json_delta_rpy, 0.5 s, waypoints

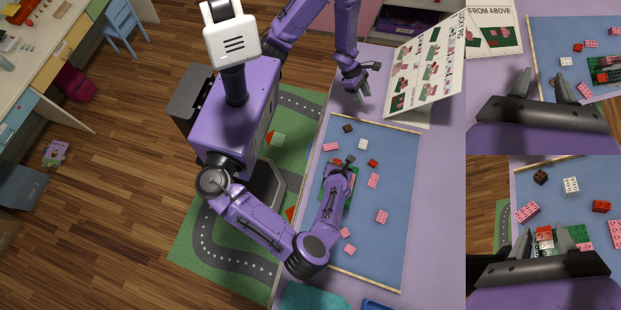R 418 80 59, 1 74 -67, 100 -1 0, 48. L 436 337 162, 61 -23 -76, -30 -95 4, 48. Base. Camera 258 -362 1077, -24 30 -92, 93 36 -13

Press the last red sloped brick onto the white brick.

{"right": {"position": {"x": 0.0, "y": 0.0, "z": 25.0}, "rotation": {"roll": 0.1, "pitch": 0.2, "yaw": 0.0}}, "left": {"position": {"x": 40.3, "y": -48.7, "z": 0.0}, "rotation": {"roll": 5.0, "pitch": 16.6, "yaw": 14.7}}}
